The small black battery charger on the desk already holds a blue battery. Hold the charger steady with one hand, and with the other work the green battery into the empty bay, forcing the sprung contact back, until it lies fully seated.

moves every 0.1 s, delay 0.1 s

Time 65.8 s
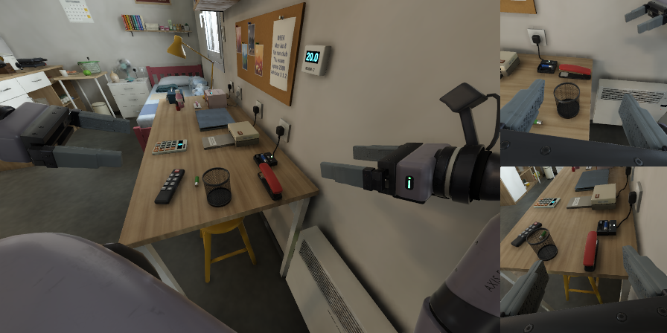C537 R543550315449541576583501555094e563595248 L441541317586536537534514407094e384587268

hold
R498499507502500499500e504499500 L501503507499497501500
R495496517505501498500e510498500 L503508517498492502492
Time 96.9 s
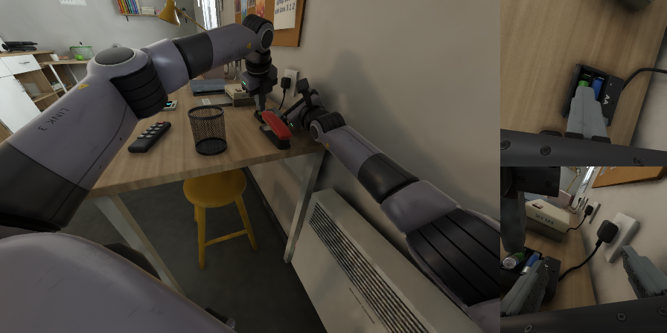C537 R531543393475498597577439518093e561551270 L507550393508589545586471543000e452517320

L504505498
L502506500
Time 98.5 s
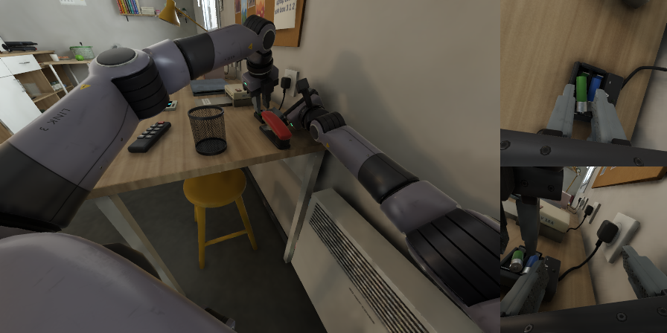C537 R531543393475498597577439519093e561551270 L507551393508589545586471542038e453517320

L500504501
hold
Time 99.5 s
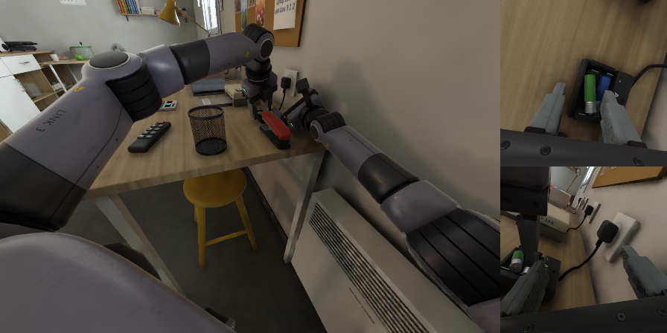C537 R531543393475498597577439519093e561551270 L507555391508589545586471542045e449518321

L496503500
L496501500
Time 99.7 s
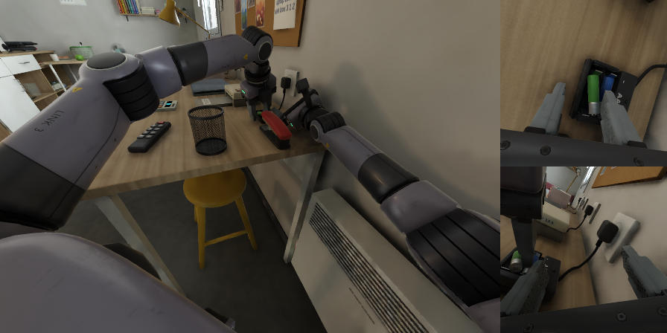C537 R531543393475498597577439519093e561551270 L506555391508589545586471542045e447518321

L495501500
L495501500
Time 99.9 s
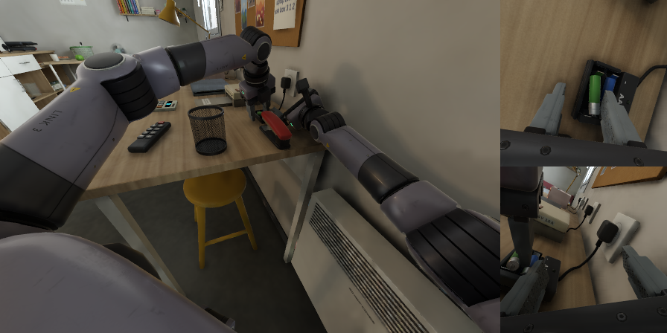C537 R531543393475498597577439519093e561551270 L505555391508589545586471542045e446518321

L496501500
hold
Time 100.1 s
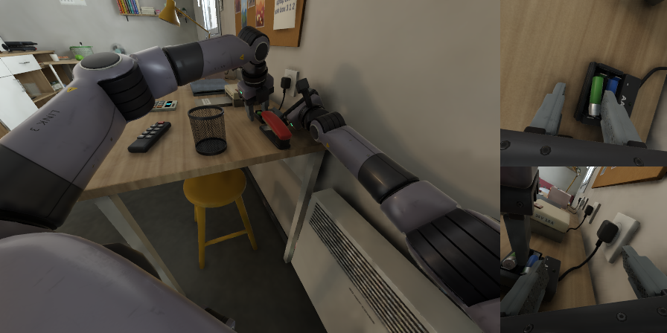C537 R531543393475498597577439519093e561551270 L504556391508589545586471542045e445518321

hold
hold
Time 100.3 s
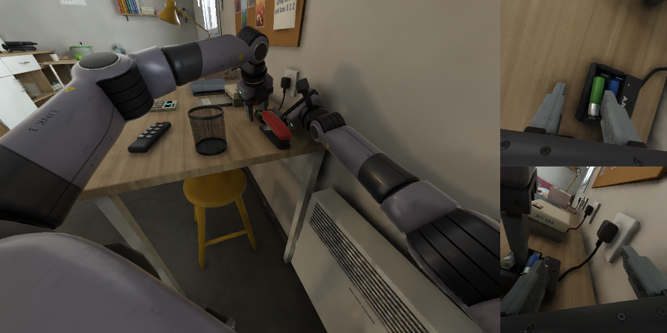C537 R531543393475498597577439519093e561551270 L504555391508589545586471542045e445518321

L501496501
L501490501500500501500
L502487501500501502500
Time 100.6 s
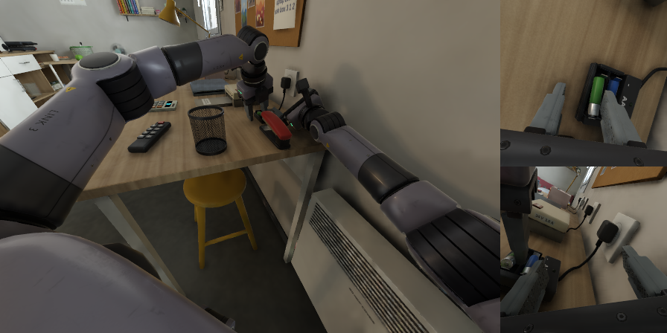C537 R531543393475498597577439519093e561551270 L504554391508589545586471542045e446517321

L502487502501503504460
L505492503502507507460
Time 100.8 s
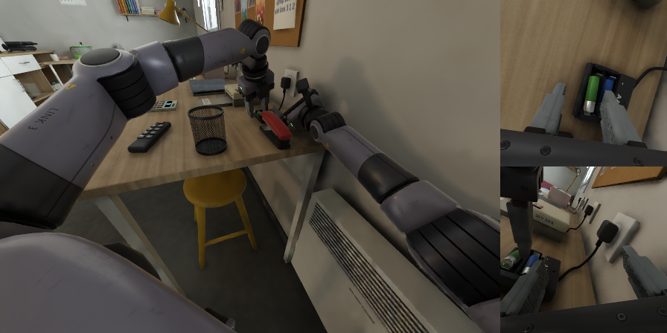C537 R531543393475498597577439519093e561551270 L504552391507589545586472542045e447517320

L507497505502509510460
L508501505502509511460
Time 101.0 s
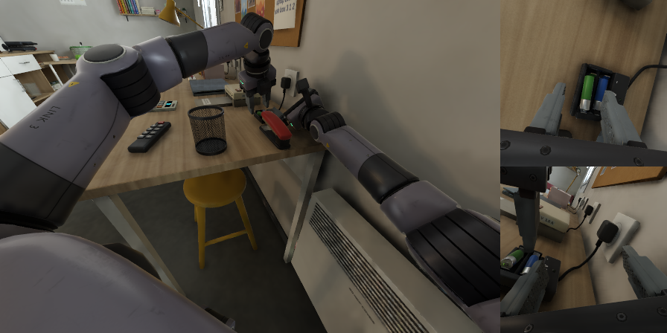C537 R531543393475498597577439519093e561551270 L505549392504589546591478536025e452516319

L507502504503509511500
L505503503503507509500
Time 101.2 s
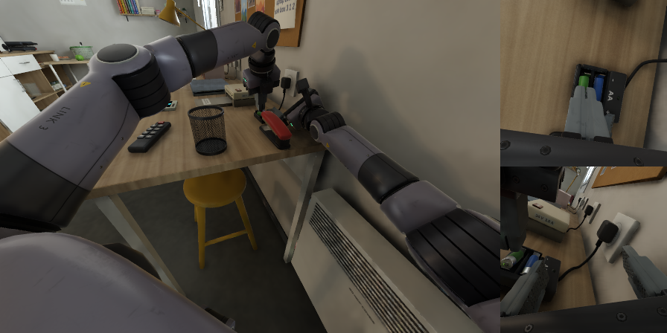C537 R531543393475498597577439519093e561551270 L507549393499588547594485529001e456516319

L503504503502505506500
L501506502
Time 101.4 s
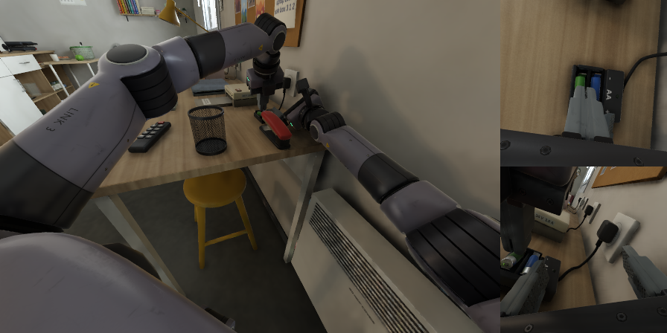C537 R531543393475498597577439519093e561551270 L508550393496587549596490525000e458516318

L500507501
L500508501
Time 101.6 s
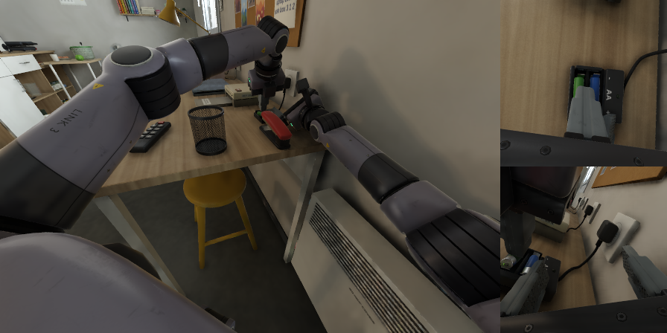C537 R531543393475498597577439519093e561551270 L508550393496587549597492523000e458516318

L500509500
L500509500
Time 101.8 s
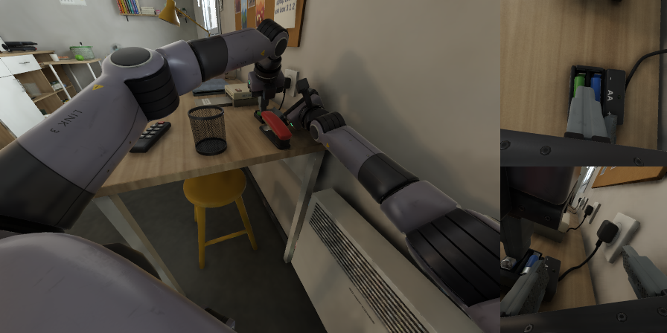C537 R531543393475498597577439518093e561551270 L508552394496587550597491523000e457517319

L500510500
L500509501
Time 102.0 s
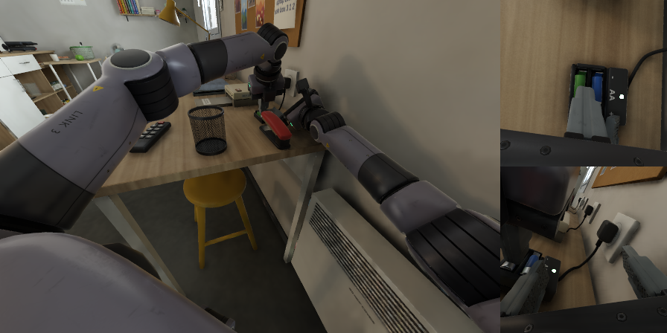C537 R531543393475498597577439518093e561551270 L508553393496587550597491523000e457517319

L500511501
hold
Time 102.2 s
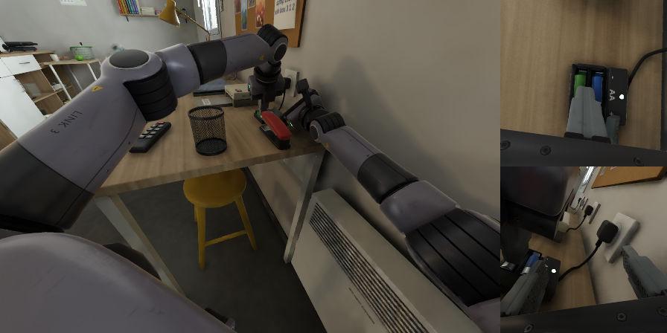C537 R531543393475498597577439518093e560551270 L508553394496586550597491523000e456517319

hold
L497499499
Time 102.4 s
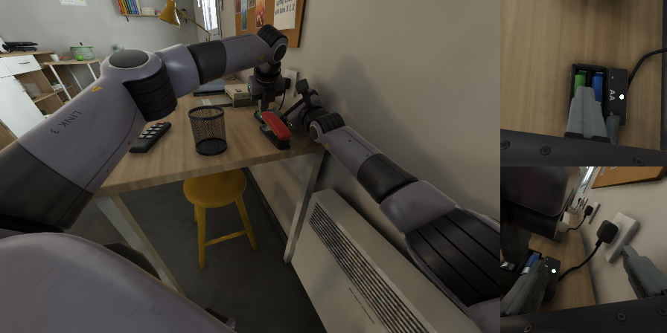C537 R531543393476498597577439518093e560552270 L508553394496586550597491523000e456518319

R500506501 L493487496
R501497499 L487474492501502500500
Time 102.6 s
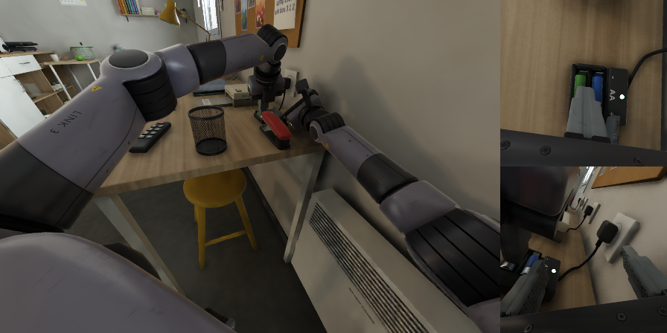C537 R531543393475498597577439519093e561551270 L507553393496587549597491523000e455516319

R501486496 L483467489503503500521
R500474491 L477467486506504500500
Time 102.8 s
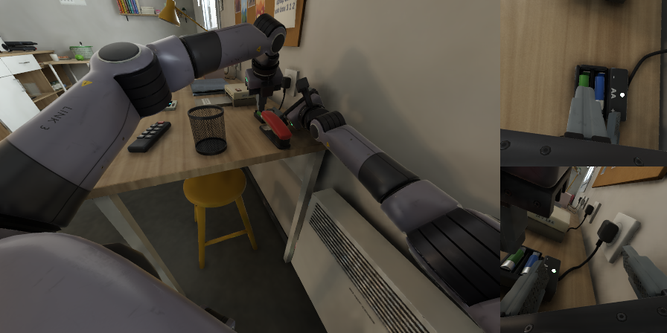C537 R531542393475499597577439519094e561551270 L505548391497587550597491522000e453514318

R501468486 L475470484508506500540
R501471482 L473477484508506500540
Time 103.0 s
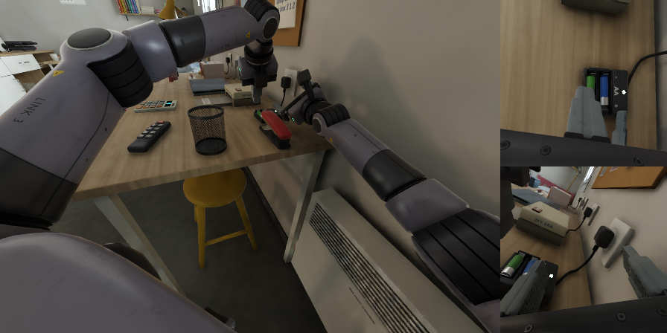C537 R531537391475500597577439519094e563551269 L501541389498584553598490519000e445511318

R501476480 L475482485507506501540
R500482482e516504496 L478486487505505500540
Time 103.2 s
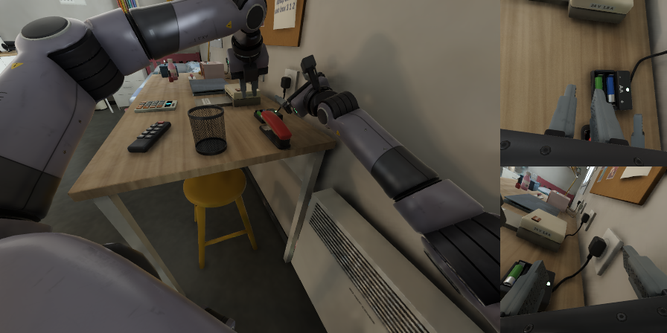C537 R532531387475500597576438519094e567552269 L495536385501581559598489514037e435508317

R500486485500500500500 L483490490504503500540e475496492
R500494491 L491496494502502500518
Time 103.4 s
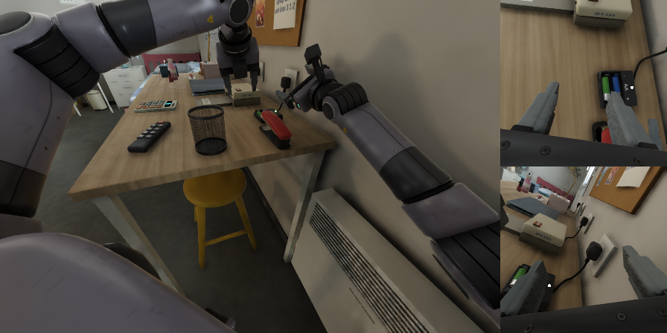C537 R532526383475500597576438519094e570554268 L491532382503578562599489509076e428508315

R500498497
hold
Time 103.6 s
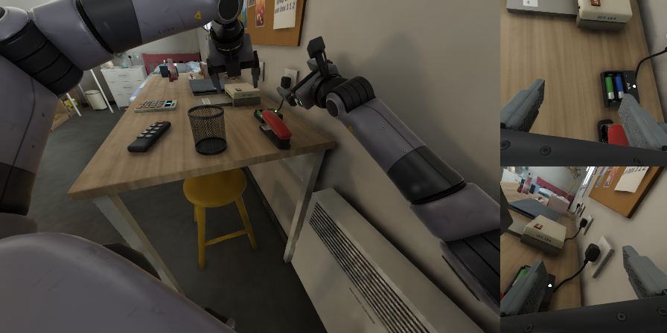C537 R532524381476500597576438519094e572554268 L488531381504577564599489507094e424507314

hold
L500500500
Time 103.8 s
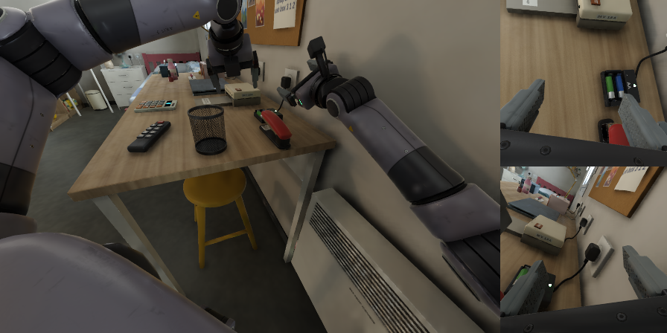C537 R532524381476500597576438519094e572554267 L488531381504577563599489507094e424507314

hold
hold
